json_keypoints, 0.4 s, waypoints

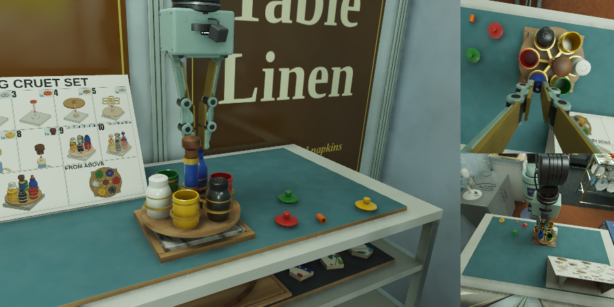R 825 177 180, -1 0 -100, 0 100 0, 16. Camera 174 451 381, 83 -45 -32, -47 -88 3
{"arm": {"points": [825.4, 177.0, 299.9, 824.6, 158.6, 179.9, 824.5, 194.9, 179.8]}}

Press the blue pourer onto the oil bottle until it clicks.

{"arm": {"points": [825.4, 176.8, 287.2, 824.7, 158.4, 167.3, 824.6, 194.8, 167.2]}}
